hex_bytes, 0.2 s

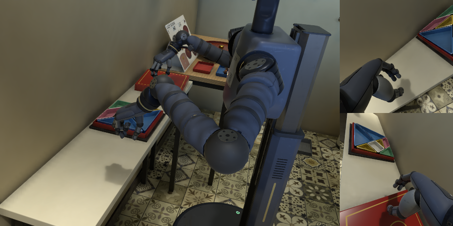R 8 583 1522, -7 100 -6, -83 -10 -56, 48, tips 15 15 124, 24 78 125, 7 79 125, -10 40 66, -22 40 59. L -82 552 890, 0 100 0, 95 0 -32, 23, tips 15 -28 125, 24 -66 125, 6 -66 125, -9 -40 66, -21 -39 60. Base. Camera 679, 4 46 89, 100 -9 0

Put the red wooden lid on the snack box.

62B6647ED8877DB9CF7EE80080080080080080080080080080080080080C7F2807800800800800800800C24800800800800800800800800800800800800800800800800800800
